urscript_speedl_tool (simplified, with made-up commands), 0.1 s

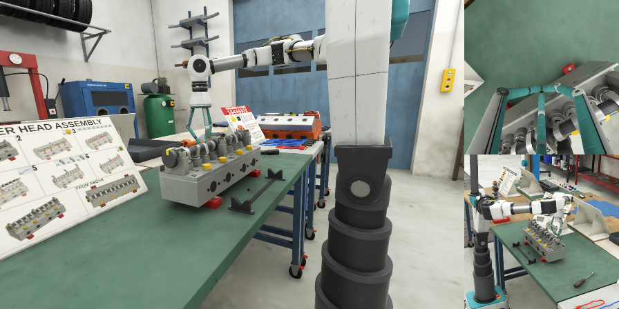R -121 164 882, -1 100 0, 100 1 -4, 5, tips 0 -8 199, 7 5 199, -9 5 199. Base. Camera 1083, -1 23 97, 100 4 0

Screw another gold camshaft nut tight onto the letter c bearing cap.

speedl(in_tool([0.047, 0.108, -0.084, 0.05, -0.03, -1.39]), a=5)
rq_move(255)
set_thumb([0.000, 0.000, 0.000])
set_index([0.000, 0.000, 0.000])
set_middle([0.000, 0.000, 0.000])
set_base([0.000, 0.000, 0.00])
